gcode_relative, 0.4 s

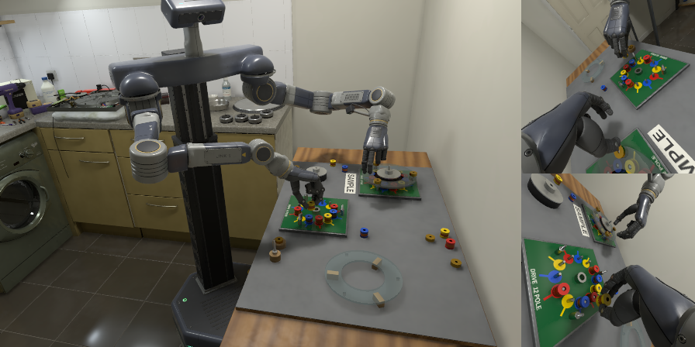R 477 162 105, 30 10 -95, 6 99 12, 16, tips 15 30 124, 24 61 126, 6 62 125, -10 41 57, -22 41 52. L 436 432 136, 0 -1 -100, -64 77 0, 44, tips 15 -17 124, 24 -76 126, 6 -77 125, -10 -40 66, -21 -39 60. Base. Camera 1269 -397 707, -80 40 -45, 47 88 -6

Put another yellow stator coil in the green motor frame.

T1 G91 G1 X-33.9 Y-9.2 Z-25.1 A0.1 B0.2 C0.3 S1.8
T1 M100 (thumb) 0.8 -4.2 1.1
T1 M100 (index) 0.6 2.7 1.3
T1 M100 (middle) 0.3 1.6 0.8
T1 M100 (ring) -0.9 1.8 -0.5
T2 G91 G1 X0.0 Y0.0 Z0.0 A0.0 B0.0 C0.0 S43.7
